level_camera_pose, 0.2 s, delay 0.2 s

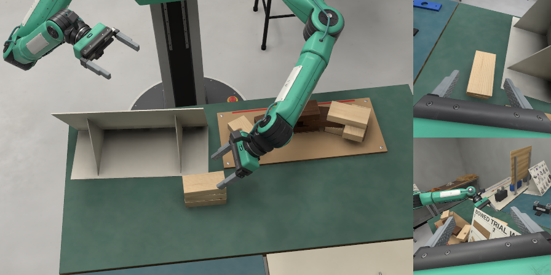R -291 1147 1168, 81 15 -57, -58 4 -81, 110. L -38 1387 964, -73 67 -12, -15 1 99, 89. Base. Camera 1516, -4 79 61, 100 5 0
R427787542581515443442504419110 L490847491427567488485501599089 B500500500

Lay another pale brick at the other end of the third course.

R427787542581514443442503419110 L489849491426567492490501599090
